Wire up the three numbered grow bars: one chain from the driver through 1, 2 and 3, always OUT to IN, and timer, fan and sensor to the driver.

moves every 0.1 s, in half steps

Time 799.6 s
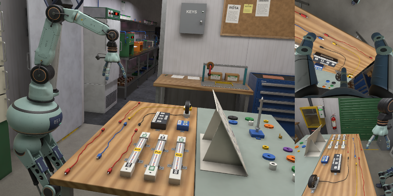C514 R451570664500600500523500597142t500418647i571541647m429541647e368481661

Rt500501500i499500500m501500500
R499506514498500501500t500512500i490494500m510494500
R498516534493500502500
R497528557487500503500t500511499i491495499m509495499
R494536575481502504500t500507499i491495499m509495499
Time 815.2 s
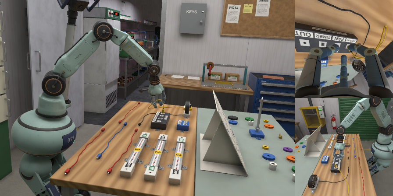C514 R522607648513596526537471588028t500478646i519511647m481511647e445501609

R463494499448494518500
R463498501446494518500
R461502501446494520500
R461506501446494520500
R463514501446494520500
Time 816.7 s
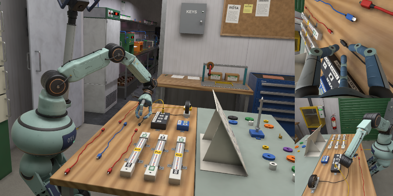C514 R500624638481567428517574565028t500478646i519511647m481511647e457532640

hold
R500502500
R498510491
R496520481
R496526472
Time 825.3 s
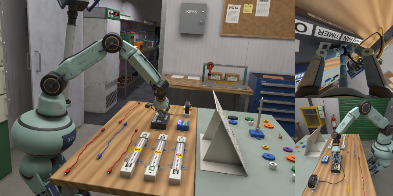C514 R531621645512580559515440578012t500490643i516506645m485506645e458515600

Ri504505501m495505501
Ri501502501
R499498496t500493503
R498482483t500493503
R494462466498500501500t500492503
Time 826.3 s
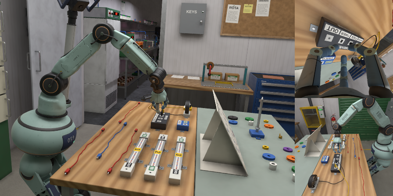C514 R524607623510586549515450585029t500477647i519511647m481511646e447503593

R451492396468496505500
R451496396466496504500
R451500396464496504500
R451500394462494505500
R449500393460494505500
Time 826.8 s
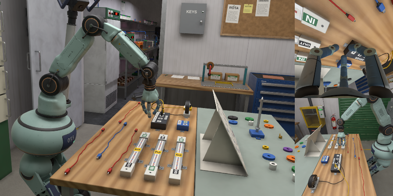C514 R512606597507597525513475596029t500477647i519511647m481511646e437495589

R451500396458496504500
R451500396456496504500
R451502396456496504500
R449502395457494506500
R451502396457494506500
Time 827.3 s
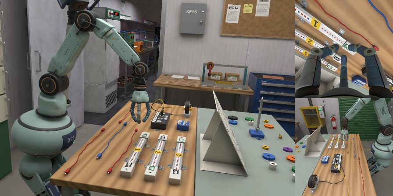C514 R497606564503599484509516598029t500477647i519511647m481511646e429490587

R451502394458496504500
R451502396458496504500
R449502393458496504500
R451504396462496503500
R451506396464496504500
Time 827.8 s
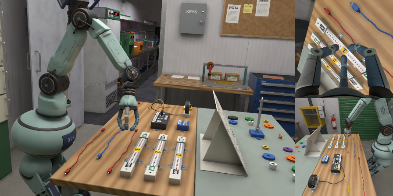C514 R484606534501586450504550586029t500477647i519511647m481511646e427489584

R449512393466496504500
R452520398468496503500
R458536410473496502500
R466554420477498503500
R482562438483498502500
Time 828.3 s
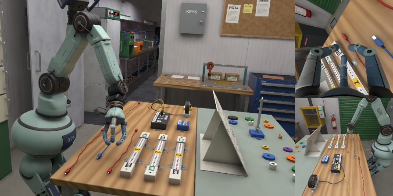C514 R472613508501571429500571571029t500477647i519511647m481511646e433495574

R492562455490498500500
R497552470
R497540479498500500500
R500520490
hold
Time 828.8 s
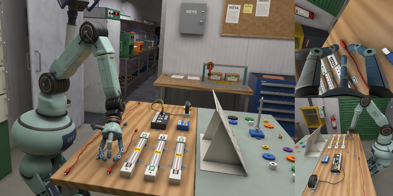C514 R471625500501567426500574567029t500477647i519511647m481511646e441504566

R500500500
hold
R499502498t500502499i499500499
R501510488500494500500t500506498i494497498m505497498
R501516478500488502500t500502500i499500500m501500500
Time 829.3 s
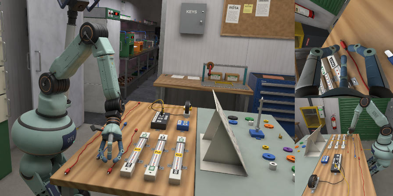C514 R471626498503567426497574567023t500481646i517510646m482510645e441505565

R499522471500482502500t500504498i495497498m505497498
R501522469500482500500t500498501i502501501m499501501
R501520471500486500500
R501518478
R502516482
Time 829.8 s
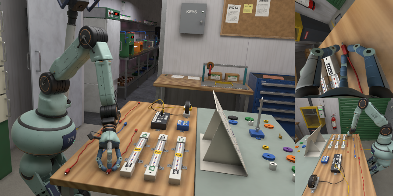C514 R471632491511567426489574566024t500479647i517509646m483509646e442509558

R501512488m499501501
R493510496500508500500i501503501
R485508503500516500500m498504502
R484506506500522500500i503506502m499506502
R484506508500526500500i504507503m499506502
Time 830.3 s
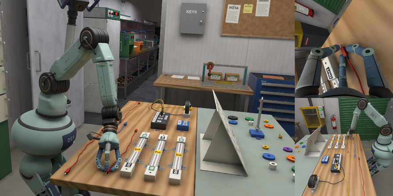C514 R469632490503566425498575566022t500479647i515506645m481506646e443510558

R486506509500528502500i505508503m499507502
R488506507501532502500m500508502
R490506506501534502500i506509504
R493508504501532502500i506509504m501508501
R495508503502520500500i506510503m502509501
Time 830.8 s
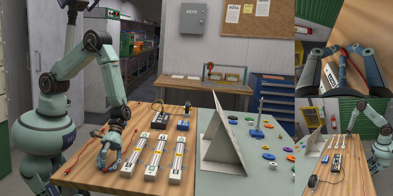C514 R467632492482567427516575565024t500479647i517507646m479506647e447513560

R495508503i506511503
Ri507512503m503510501
Ri507512503m503510501
Ri507513504m504511501
R498510501501502502500i508513504m504511501
R505510497501510502500i508514504m504512501
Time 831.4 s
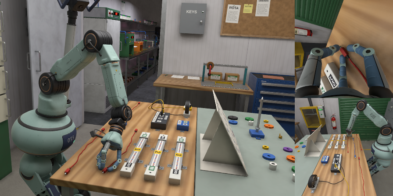C514 R466632492481567428517575564024t500479647i517508646m480507647e447513560

R509512496502514500500t500505500i499504502m507504500
R507514498i496501501m505500501
Rt500505500i494501500m503499501
Rt500505500i493501500m503500501
Rt500505500i494502500m504501501
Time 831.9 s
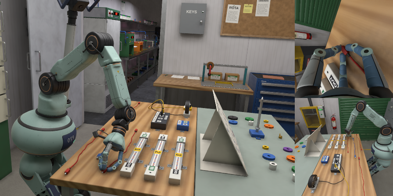C514 R468633491477567429521574564013t500485647i515504646m487504646e448515560

Rt500505500i494502501m504501501
Rt500501499i497504500m501503500
Rt500507496i490500496m508499496
Rt500512493i483496491m515495491
Rt500515492i480494488m519493488
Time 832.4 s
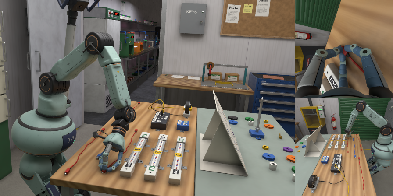C514 R468633491477567429521574564007t500490645i513502645m489502645e448515559

Rt500513493m518493489
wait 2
R500480500
R502454500502500499500
R503424503509502496500t500509495i480493489m519493489
R508408508518502494500
